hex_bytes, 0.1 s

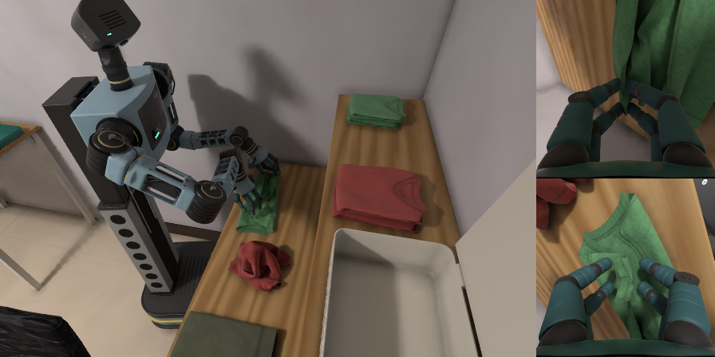R -104 874 789, 28 92 -28, -68 40 62, 33, tips 18 -24 131, 19 25 131, -19 25 131, -19 -24 131. L -12 867 992, 63 76 -16, -73 65 22, 0, tips 18 6 131, 19 -11 132, -19 -8 132, -19 8 132. Base. Camera 921, -3 67 74, 100 5 0

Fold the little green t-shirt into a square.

800800800800800800B568008008008008008008008008008008008007F680C82A8267EF80FFFF800800800800800800800800800800800800800800800
